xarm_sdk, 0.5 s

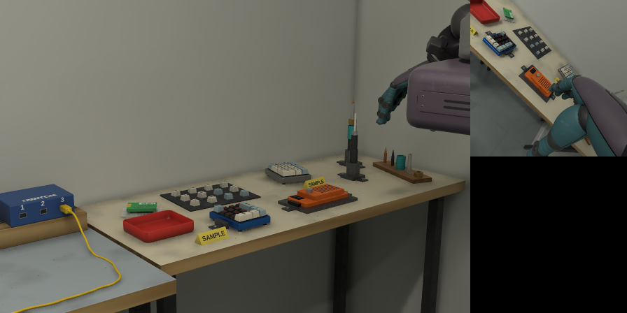R 351 -292 1047, 0 0 -100, 100 0 0, 96, tips 15 -12 123, 21 106 124, 4 106 125, -13 107 122, -28 104 102. Base. Camera -275 1011 1311, 63 -74 -24, -76 -64 0
arm.set_servo_cartesian([351.4, -291.8, 1046.7, 179.8, 0.0, 90.0])
arm.set_gripper_position(850)
arm.move_thumb(14.9, -12.0, 123.1)
arm.move_index(21.1, 105.6, 124.3)
arm.move_middle(3.9, 106.3, 125.3)
arm.move_ring(-12.6, 106.7, 121.6)
arm.move_little(-28.1, 104.3, 102.2)
base.move(0.0, 0.0, 0.0)

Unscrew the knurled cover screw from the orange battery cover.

arm.set_servo_cartesian([354.9, -293.7, 1045.0, 180.0, 0.0, 90.0])
base.move(99.2, -48.9, -0.1)
